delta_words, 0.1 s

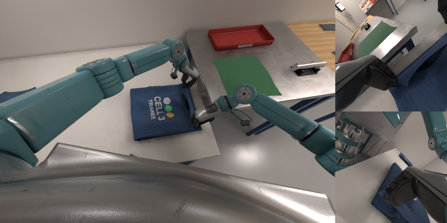R 125 539 217, -20 98 -3, -96 -21 -17, 0, tips 15 31 124, 21 46 124, 4 46 125. L 96 539 431, -13 99 -3, -98 -14 -17, 0, tips 17 -42 124, 21 -55 125, 5 -51 123. Base. Camera 585, 0 89 46, 100 0 0

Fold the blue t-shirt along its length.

R right 1 down 1 tipaway 0t505538483i497477487m501488493 L right 1 down 1 tipaway 0t503467481i499524488m500508496 B500500500
